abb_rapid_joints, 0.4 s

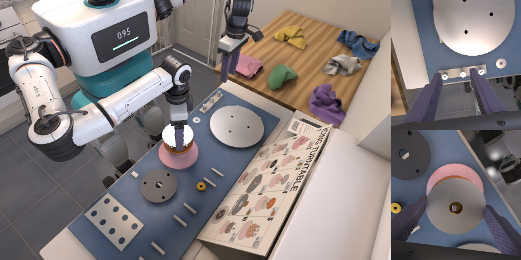R joints 89 20 -83 104 -89 97 35, 402 -38 129, 0 0 -100, -74 67 0, 102. L joints 131 59 -121 119 -70 86 -123, 381 269 186, 0 0 -100, 6 -100 0, 50. Torso joints 331. Base. Camera 735 -376 746, -38 49 -78, 76 65 4
T_ROB_R: MoveAbsJ [89.3,20.5,-83.3,103.7,-89.0,96.5,35.1], vmax, fine, tool0;
T_ROB_R: g_MoveTo 101.9;
T_ROB_L: MoveAbsJ [130.9,59.3,-120.7,119.4,-70.3,85.6,-123.0], vmax, fine, tool0;
T_ROB_L: g_MoveTo 50.1;
Set_torso [330.9];
Set_base [0.0,0.0,0.0];

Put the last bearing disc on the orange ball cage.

T_ROB_R: MoveAbsJ [89.2,20.7,-83.4,103.8,-89.3,96.4,35.0], vmax, fine, tool0;
T_ROB_R: g_MoveTo 91.9;
